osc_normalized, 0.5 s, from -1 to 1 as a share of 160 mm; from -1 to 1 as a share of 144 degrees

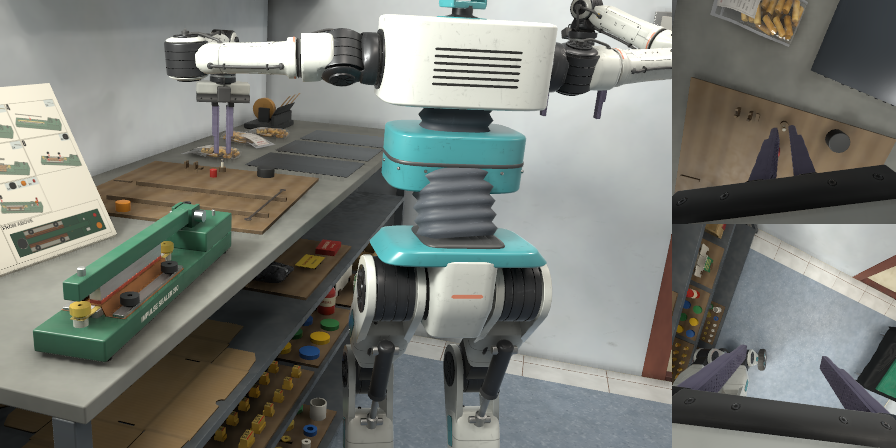R 360 -399 197, 0 0 -100, -13 -99 0, 128. L 396 490 69, 0 0 -100, 12 -99 0, 18. Base. Camera -1338 414 428, 95 -12 -30, -11 -99 5

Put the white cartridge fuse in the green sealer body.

[0.000, 0.000, 0.000, 0.000, 0.000, 0.000, -1.00, -0.007, -0.006, -0.166, 0.000, 0.000, 0.000, 0.72, 0.000, 0.000, 0.000]
